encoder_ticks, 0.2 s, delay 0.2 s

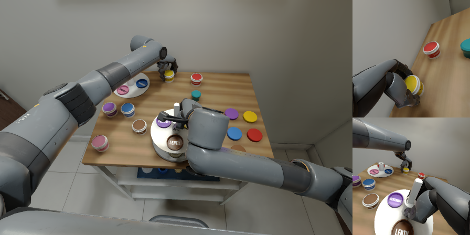R joints 31 38 -66 135 4 -89 101, 431 32 126, 8 38 -92, 99 -16 2, 24, tips 17 26 123, 25 67 125, 6 65 124, -14 43 56. L joints 60 26 -52 50 67 -46 -10, 757 106 30, 1 -1 -100, -80 61 -1, 43, tips 16 -16 124, 26 -77 125, 6 -75 125, -13 -41 66. Torso joints 696. Base. Head 5 55. Camera 122 7 590, 57 5 -82, 9 -100 0
2406,2477,1300,3588,2098,1040,3193,24,17,26,123,25,67,125,6,65,124,-14,43,56,2728,2339,1455,2619,2816,1520,1934,43,16,-16,124,26,-77,125,6,-75,125,-13,-41,66,696,0,0,2048,2110,2674

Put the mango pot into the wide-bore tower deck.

2407,2476,1301,3590,2100,1037,3192,11,17,25,123,25,68,125,6,66,124,-13,43,56,2741,2384,1445,2685,2843,1488,1942,25,19,-47,115,24,-58,121,6,-61,120,-13,-41,61,696,0,0,2048,2108,2673
